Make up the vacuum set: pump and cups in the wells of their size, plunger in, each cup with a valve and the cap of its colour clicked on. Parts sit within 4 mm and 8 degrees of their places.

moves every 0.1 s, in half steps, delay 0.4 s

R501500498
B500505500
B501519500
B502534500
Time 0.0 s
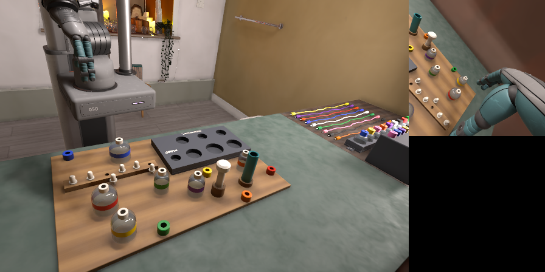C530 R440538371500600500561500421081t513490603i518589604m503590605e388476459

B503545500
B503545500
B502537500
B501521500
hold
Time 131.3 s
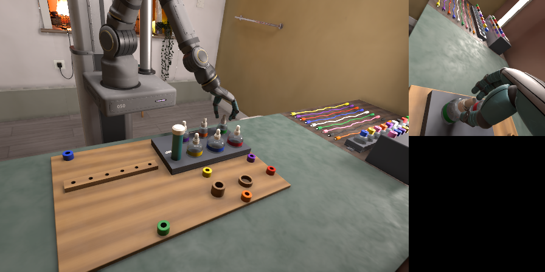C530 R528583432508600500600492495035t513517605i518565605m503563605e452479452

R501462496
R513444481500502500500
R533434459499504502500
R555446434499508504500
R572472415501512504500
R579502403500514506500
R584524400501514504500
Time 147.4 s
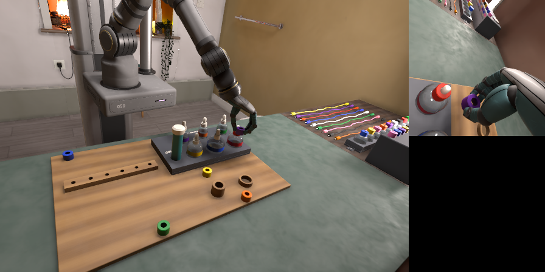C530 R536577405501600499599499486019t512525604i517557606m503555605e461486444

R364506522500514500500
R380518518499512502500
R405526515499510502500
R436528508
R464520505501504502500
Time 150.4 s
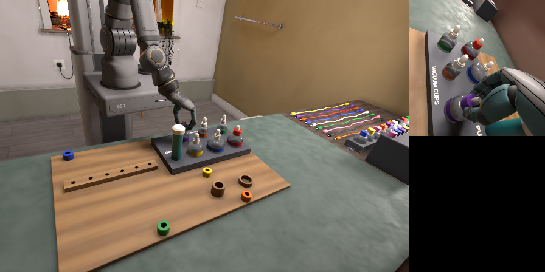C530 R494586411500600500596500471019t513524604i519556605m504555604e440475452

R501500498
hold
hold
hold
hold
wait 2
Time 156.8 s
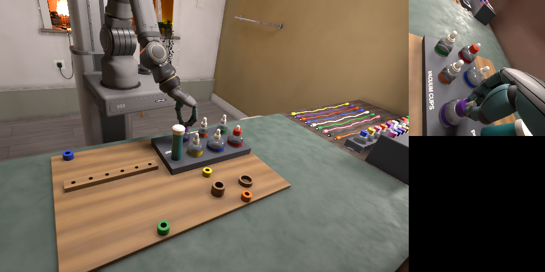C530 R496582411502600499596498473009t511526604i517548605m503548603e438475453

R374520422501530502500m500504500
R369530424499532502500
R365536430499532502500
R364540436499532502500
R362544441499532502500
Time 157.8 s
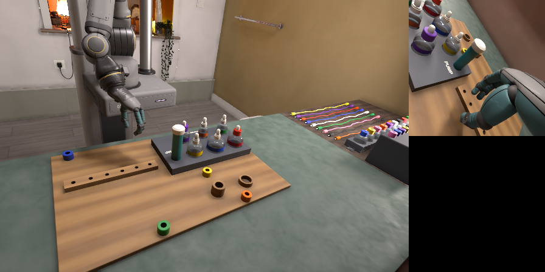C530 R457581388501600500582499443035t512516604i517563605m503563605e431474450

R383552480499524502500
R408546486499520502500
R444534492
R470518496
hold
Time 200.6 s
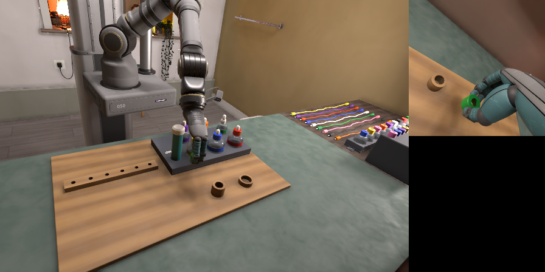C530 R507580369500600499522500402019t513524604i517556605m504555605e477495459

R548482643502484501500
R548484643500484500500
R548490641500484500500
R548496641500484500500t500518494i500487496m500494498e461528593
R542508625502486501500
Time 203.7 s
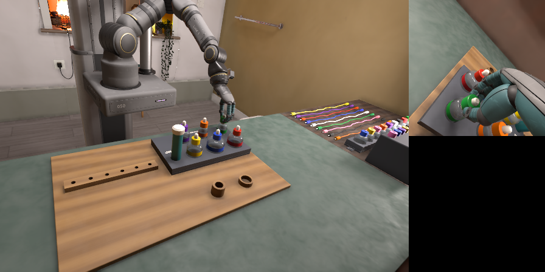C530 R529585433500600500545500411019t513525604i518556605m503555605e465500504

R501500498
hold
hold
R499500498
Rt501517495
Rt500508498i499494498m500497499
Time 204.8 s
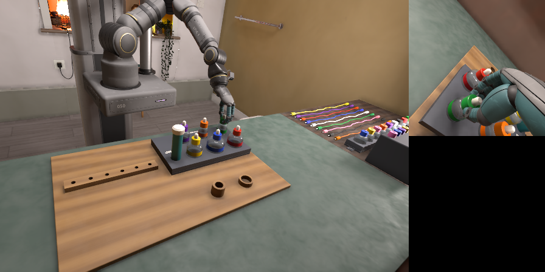C530 R529586433501600500545500411019t513524604i518556605m503555605e466501504

R501490498500496500500t500498500
R499472496t500498500i500501500
R500468494t500498500
R500476494
hold
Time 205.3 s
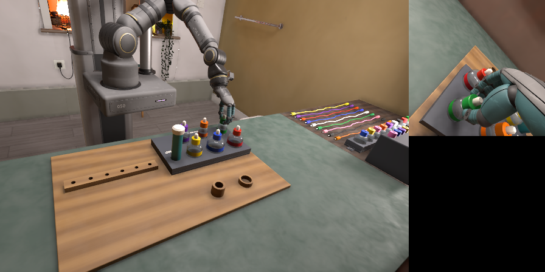C530 R529586433500600500546500411026t513521604i518560605m503559605e466500503

Rt500499500
hold
hold
R499496498t500503500i499497500m500497500
Rt500509500i499492500m500491500
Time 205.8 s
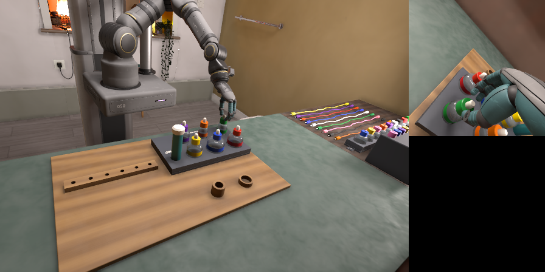C530 R529582433500600500547500412028t513519604i518560605m503560605e464498503

Rt500511500i500489500m500489500
Rt500502500i500499500m500499500
Rt501506498i500496499m500498499
R499504498t500502500i500496500m500497500
R498510499t500501500i500498500m500498500
R499516498t500503499i500497499m500498499
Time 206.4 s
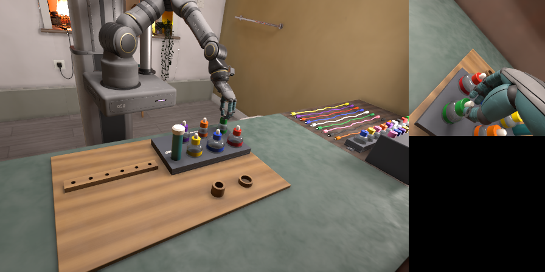C530 R529582433500600500547499412013t513527604i518553605m503551605e464498503

R501518498t500501500i500498500m500498500
R501522498i500498500m500500501
R498528499t501506499i500496499m500499501
R498532499t501509498i500495498m500499500
R498532499t501510497i499495498
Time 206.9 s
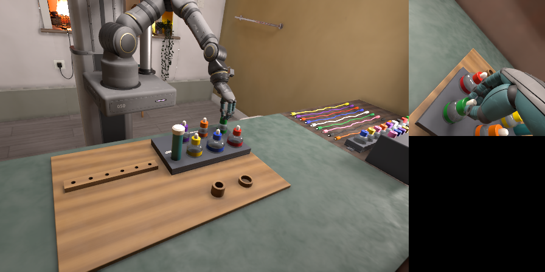C530 R529583432501600499547499412009t513528604i518550605m503549604e464498502

R498530499t501511497m500499500
R498516499
R498502501
R498498499
hold
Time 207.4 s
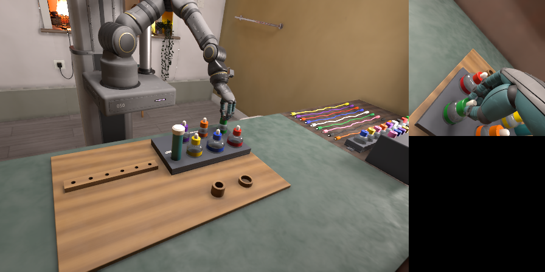C530 R529583432502600499547499412009t512527604i518549605m503548603e465498502

hold
hold
Ri500493498
hold
Ri500493498
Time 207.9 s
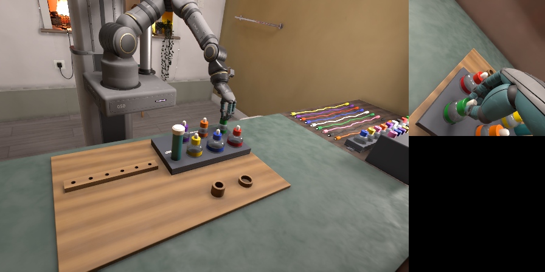C530 R529583433501600500547499412008t512528604i517550605m503547604e464498502

Rt501503499i500498499m500504501
Rt501492500i500508500m500511501
Rt500484500i500515500m500516501
Rt500483501i500516500
Ri500510500m501515501
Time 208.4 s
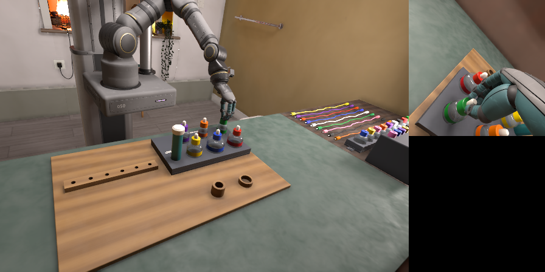C530 R529583433501600500547499412007t512529604i518551605m503547604e464498502

Rm501513501
Rt500498500m501511501
Rm500502500
Rm499496500
hold
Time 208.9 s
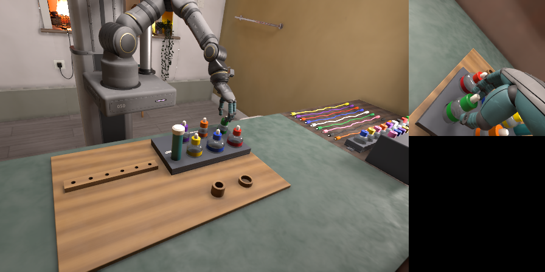C530 R529583433500600500547499412040t512513605i518566605m504565605e464498502

Re499488489
Re498478477
Re496470468
R499500498e495468466
R500486500e489470470
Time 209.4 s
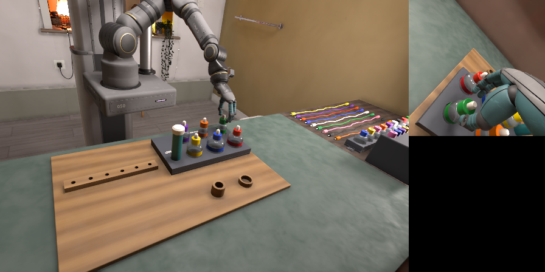C530 R529583433500600500547499412042t512512605i518566605m503567605e464498502

R498460499
R499426498
R499394498
R499380498
R499388498
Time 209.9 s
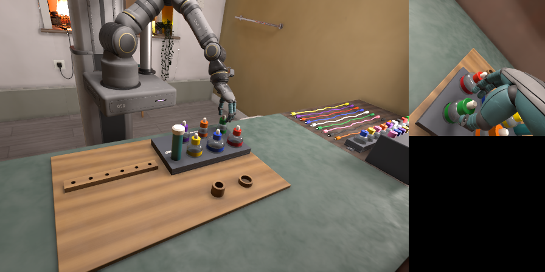C530 R529582433500600500547500412042t512512605i518566605m503567605e464493497

R499414498
R499448498
hold
hold
hold
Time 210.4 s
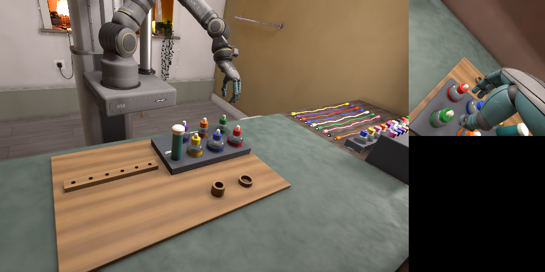C530 R529563433501600500548499412042t512512605i518566605m503567605e455486496

hold
hold
hold
hold
hold
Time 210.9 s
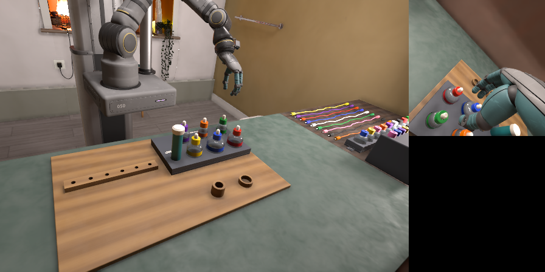C530 R529558433500600500547499412042t512512605i518566605m503567605e452485495

hold
hold
hold
hold
hold
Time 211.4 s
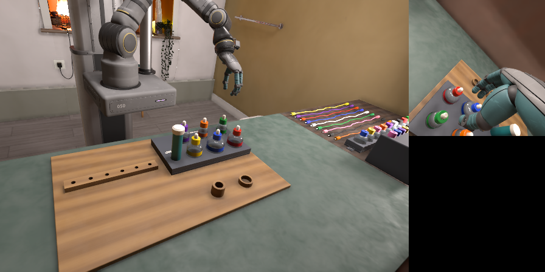C530 R529558433500600500547499412042t512512605i518566605m503567605e452485495

done
